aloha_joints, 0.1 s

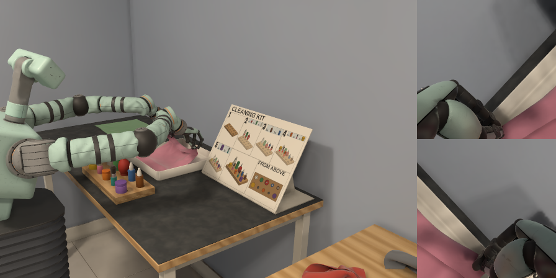R joints 104 44 -74 72 71 -72 82, 763 -103 885, 22 0 -98, 98 0 22, 0, tips 9 42 100, 17 33 102, 4 52 103. L joints 105 40 -72 65 71 -70 77, 780 93 888, 22 0 -98, -98 1 -22, 0, tips 15 -28 104, 17 -35 103, 6 -37 105. Torso joints 110. Base. Camera -127 -1452 1461, 55 77 -32, 82 -58 0
[1.825, 0.697, -1.260, 1.126, 1.234, -1.223, 1.337, 0.00, 0.015, -0.028, 0.104, 0.017, -0.035, 0.103, 0.006, -0.037, 0.105, 1.820, 0.771, -1.292, 1.258, 1.233, -1.256, 1.430, 0.00, 0.009, 0.042, 0.100, 0.017, 0.033, 0.102, 0.004, 0.052, 0.103, 0.110, 0.000, 0.000, 0.000]

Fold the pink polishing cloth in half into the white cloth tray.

[1.810, 0.678, -1.265, 1.092, 1.192, -1.181, 1.328, 0.00, 0.015, -0.046, 0.098, 0.016, -0.027, 0.099, 0.004, -0.032, 0.101, 1.802, 0.756, -1.296, 1.234, 1.190, -1.219, 1.425, 0.00, 0.015, 0.055, 0.094, 0.016, 0.024, 0.096, 0.004, 0.047, 0.101, 0.110, 0.000, 0.000, 0.000]
